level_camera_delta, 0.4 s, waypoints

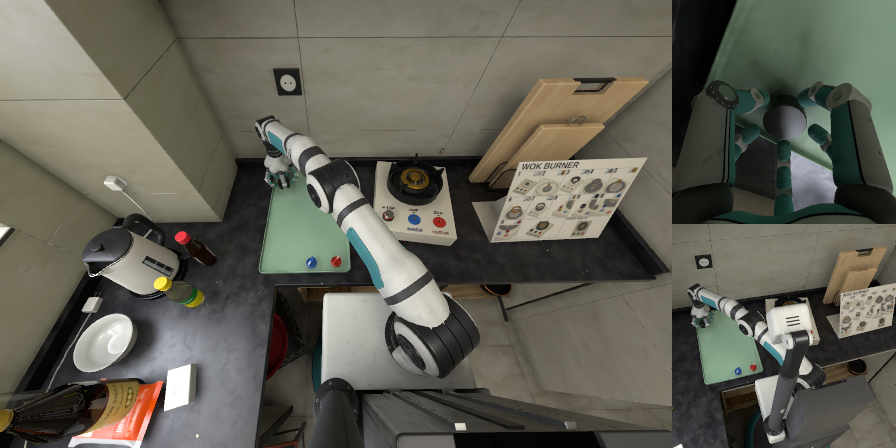R -226 723 672, 0 100 0, -30 0 -95, 61, tips 0 -39 147, 36 -11 147, 22 31 146, -22 31 147, -36 -12 146. Base. Camera 759, 0 85 53, 100 0 0

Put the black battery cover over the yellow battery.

R500510500500500500501t500500500i501500500m500500500r500500500l500500500 B500500500
